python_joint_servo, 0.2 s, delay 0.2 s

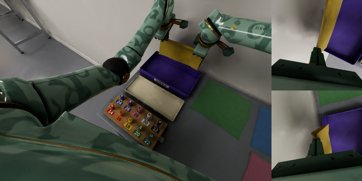R joints 99 12 -108 71 -138 80 -30, 656 -89 200, 53 -14 -84, -81 20 -55, 3. L joints 61 -10 -8 58 152 97 60, 703 97 196, 52 -13 -84, -82 20 -54, 2. Torso joints 357. Base. Camera 122 27 578, 48 20 -86, 39 -92 0
right.servo_j([1.730, 0.209, -1.881, 1.231, -2.410, 1.389, -0.530])
right.gripper.move(0.003)
left.servo_j([1.063, -0.168, -0.145, 1.012, 2.658, 1.695, 1.045])
left.gripper.move(0.002)
torso.move(0.357)
base.move(0.000, 0.000, 0.000)

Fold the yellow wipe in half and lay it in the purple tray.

right.servo_j([1.730, 0.210, -1.882, 1.233, -2.411, 1.389, -0.530])
right.gripper.move(0.000)
left.servo_j([1.062, -0.168, -0.145, 1.013, 2.656, 1.695, 1.047])
left.gripper.move(0.000)
base.move(0.000, 0.000, 0.001)
